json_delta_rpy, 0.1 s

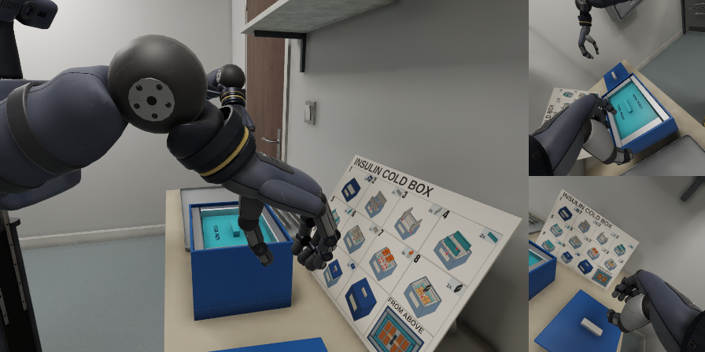R 702 -337 250, 3 15 -99, 91 41 8, 24, tips 16 30 124, 21 68 125, 4 69 125, -12 71 121, -28 73 109. L 543 84 252, -1 -1 -100, -35 94 -1, 48, tips 15 -3 124, 15 -90 126, 6 -43 74, -10 -40 66, -21 -39 59. Base. Camera 723 -671 435, -12 95 -27, 99 13 2

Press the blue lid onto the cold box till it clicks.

{"right": {"position": {"x": 1.2, "y": -2.1, "z": -22.9}, "rotation": {"roll": -1.5, "pitch": 0.7, "yaw": -1.0}, "grip": 0.33}, "left": {"position": {"x": -6.0, "y": 20.1, "z": 7.7}, "grip": 0.51}}
